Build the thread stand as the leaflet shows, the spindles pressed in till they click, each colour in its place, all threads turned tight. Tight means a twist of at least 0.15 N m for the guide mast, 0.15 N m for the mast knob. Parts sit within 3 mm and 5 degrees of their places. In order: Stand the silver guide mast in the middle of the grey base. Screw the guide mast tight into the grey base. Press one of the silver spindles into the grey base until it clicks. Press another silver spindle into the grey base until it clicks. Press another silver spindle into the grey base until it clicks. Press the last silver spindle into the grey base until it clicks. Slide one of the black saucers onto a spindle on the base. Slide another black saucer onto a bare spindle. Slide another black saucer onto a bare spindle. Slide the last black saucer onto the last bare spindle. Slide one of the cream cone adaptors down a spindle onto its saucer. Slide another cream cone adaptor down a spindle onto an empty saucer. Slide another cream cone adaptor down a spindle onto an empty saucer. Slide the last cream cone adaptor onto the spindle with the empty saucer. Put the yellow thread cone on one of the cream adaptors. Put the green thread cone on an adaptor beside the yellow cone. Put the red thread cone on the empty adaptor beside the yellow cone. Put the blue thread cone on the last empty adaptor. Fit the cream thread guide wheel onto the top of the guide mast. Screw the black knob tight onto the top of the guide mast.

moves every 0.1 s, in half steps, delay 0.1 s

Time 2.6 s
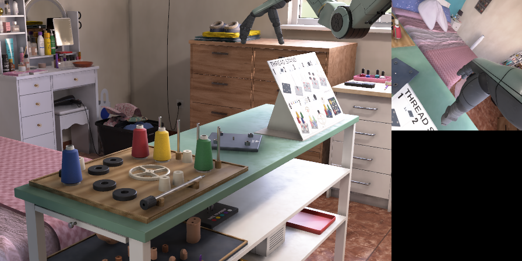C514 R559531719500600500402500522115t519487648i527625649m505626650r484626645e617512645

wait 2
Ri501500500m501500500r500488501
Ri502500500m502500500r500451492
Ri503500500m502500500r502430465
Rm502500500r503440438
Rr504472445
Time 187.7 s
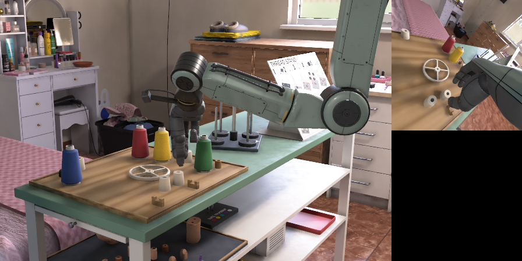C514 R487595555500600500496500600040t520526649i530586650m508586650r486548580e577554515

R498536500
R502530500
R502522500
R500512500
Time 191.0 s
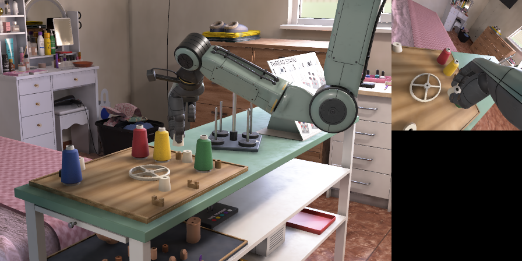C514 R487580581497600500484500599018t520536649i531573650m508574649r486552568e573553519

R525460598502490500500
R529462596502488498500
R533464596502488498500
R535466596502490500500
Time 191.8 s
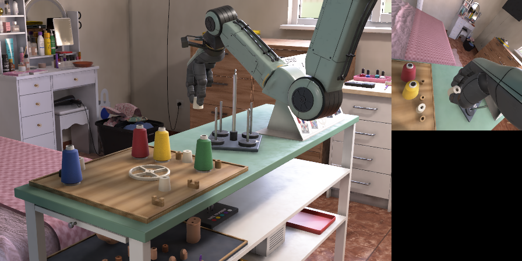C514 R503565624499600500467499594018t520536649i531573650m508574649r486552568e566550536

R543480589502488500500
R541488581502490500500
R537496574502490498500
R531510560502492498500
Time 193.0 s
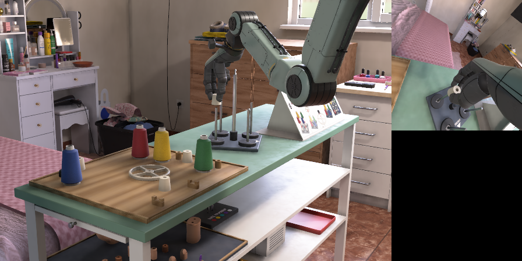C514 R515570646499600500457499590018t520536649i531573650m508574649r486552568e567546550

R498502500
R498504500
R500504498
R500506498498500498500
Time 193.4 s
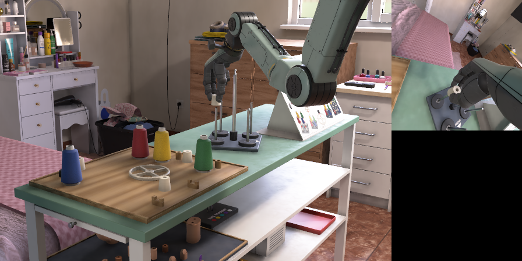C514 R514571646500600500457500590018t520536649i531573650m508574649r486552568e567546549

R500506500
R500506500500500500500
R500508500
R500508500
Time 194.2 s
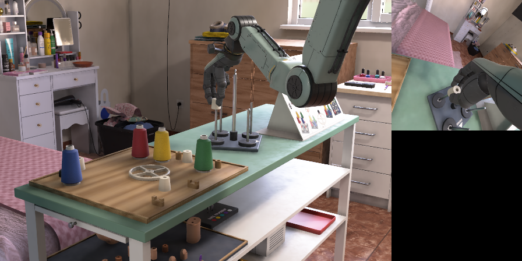C514 R514574646500600500457500590018t520536649i531573650m508574649r486552568e567546549

hold
R500518500
R500536500
R500550500t502511497m500496499
R500558500
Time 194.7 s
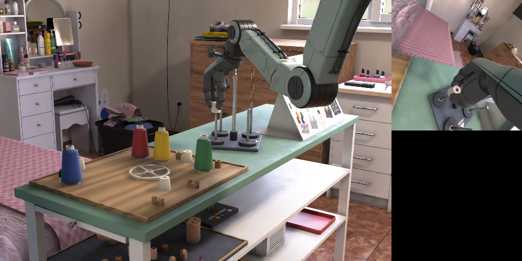C514 R514579646500600500457501590018t520536649i531572650m508574649r486552568e568547547

R500562500
R500558500
R500552500
R500544500t501508498i499496499m500497499
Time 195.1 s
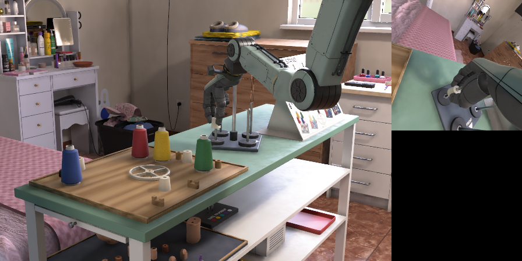C514 R514592646500600499457501590018t520536649i531573650m508574650r486552568e569548545

R500532500
R500522500
R500512500r500499500
hold
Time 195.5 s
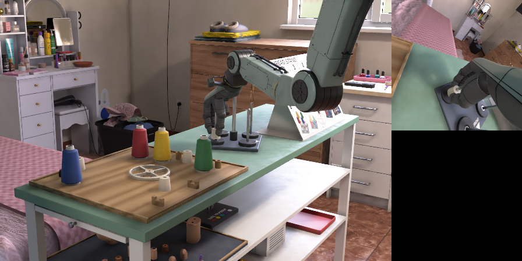C514 R514599646500600500457500590018t520536649i530573650m508574650r486552568e570548544

hold
Rt501506499i500497499m500498499
R500502500t500502500i500499500m500499500
Rt500499500i500501500m500501500
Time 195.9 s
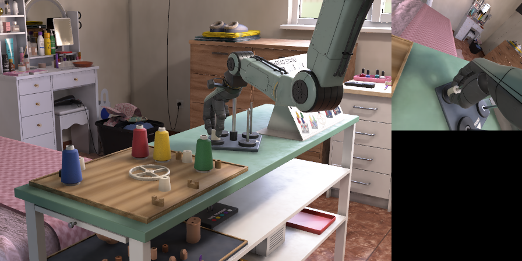C514 R514599646500600500457500590019t520536649i531573650m508575650r486551568e570548544

hold
Rt500499500i500501500m500501500
Ri500501500m500501500
Rt500497500i500503500m500503500
Rt500494500i500508500m500507500r500499503
Rt500491500i500511500m500509500r500499506
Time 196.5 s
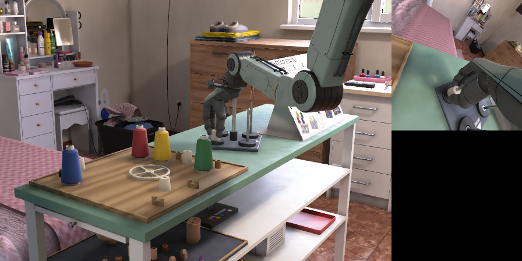C514 R514599646500600500457500590025t519533649i531576650m508578650r486551568e570548544

Rt500494500r500499506
Rt500498500r500499507
Rr500499506
R500496500r500499505
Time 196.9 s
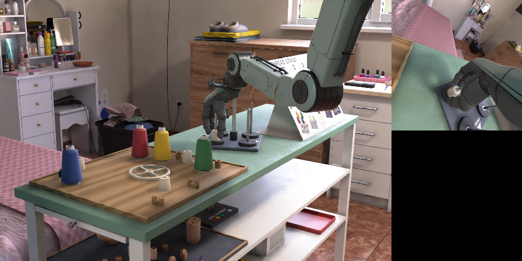C514 R514599646500600500457500590041t519526649i531586650m508586650r487549576e570548544

R500474500
R496448500
R480430498502498502500
R464426490504496504500
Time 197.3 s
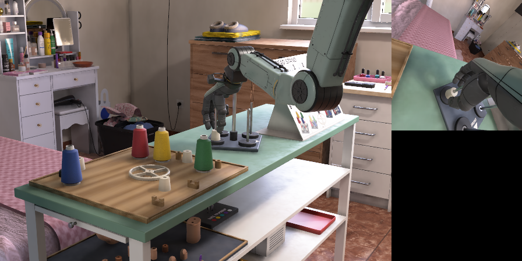C514 R514591646500600500457500590040t519526649i531586650m508586650r487549580e569548545

R454426473506496504500
R449430453506498504500
R453446431
R459464413500500502500
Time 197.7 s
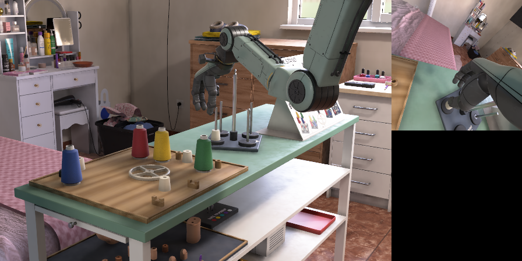C514 R503575638496600505456494589040t519527649i531586650m508586650r487549580e567549541

R465480402
R469490398
R475498396498502498500
R477504396
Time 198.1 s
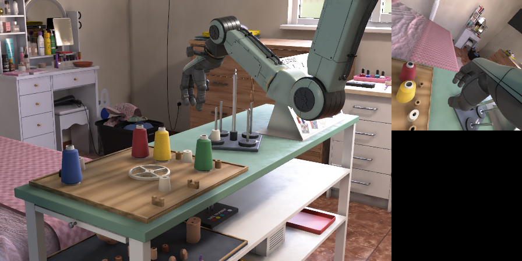C514 R495571614496600506456493590040t519527649i531586650m508586650r487549580e569552530

R479506396496502498500
R481508396
R481510396496502498500
R483510394
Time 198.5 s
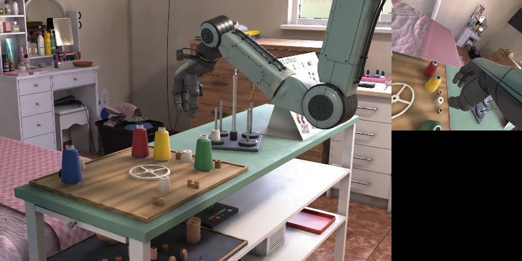C514 R491572593497600505458495590040t519527649i531586650m508586650r487549580e575553521

R483512394496500498500
R483514396
R483516398
R485520402496500498500
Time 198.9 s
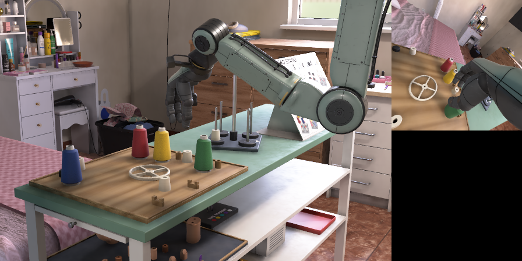C514 R487574570498600504458496591040t519527649i531586650m508586650r487549580e580554516

R487524412
R487528426496498498500
R487532440
R489534452496498498500
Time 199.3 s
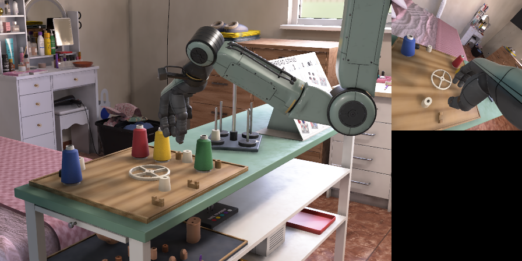C514 R484579552499600503458497591040t519527649i531586650m508586650r487549580e581554515

R492536470
R492532484496500500500
R496518494
hold
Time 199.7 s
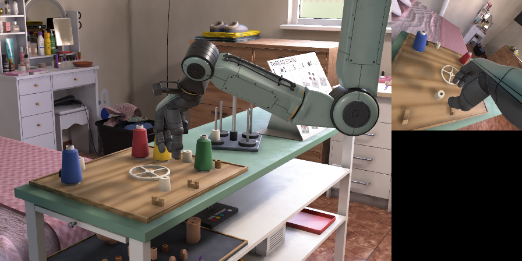C514 R482587546500600501458499591040t519527649i531586650m508586650r487549580e582554515

hold
R500500500
R498504500
R490518496
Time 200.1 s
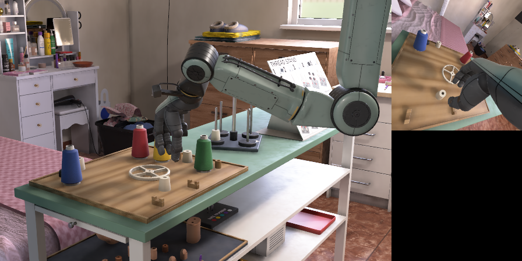C514 R482587546500600500458500591040t519527649i531586650m508586650r487549580e582554515

R482534494
R484544494
R488548494
R494544496
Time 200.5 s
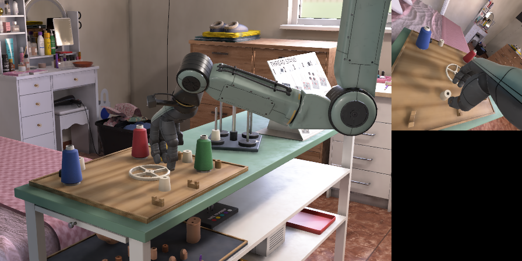C514 R479595544500600500458500591040t519527649i531586650m508586650r487549580e580554515

R500536498
R500528500
R500522500
R500512500
